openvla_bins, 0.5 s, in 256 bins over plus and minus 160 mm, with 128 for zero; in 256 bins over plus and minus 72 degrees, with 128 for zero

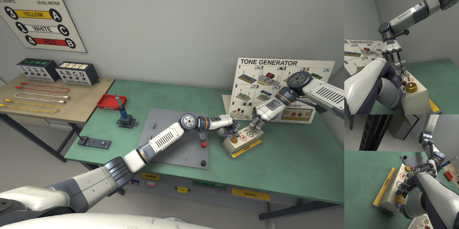R 378 57 634, -5 66 75, -91 29 -31, 15, tips 11 32 124, 24 61 125, 5 63 125, -10 42 56, -22 42 51. L 273 89 617, 71 61 35, -70 68 24, 0, tips 21 -44 80, 17 -50 125, 7 -44 74, -10 -40 66, -22 -39 60. Base. Camera 1447, 0 -65 -76

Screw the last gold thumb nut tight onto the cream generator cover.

128 128 129 128 132 133 1 129 129 127 128 127 128 128 128 128 128 128 128 128 128 128 128 128 128 128 128 128 0 128 128 128 128 127 128 128 128 128 128 128 128 128 128 128 128 128 128
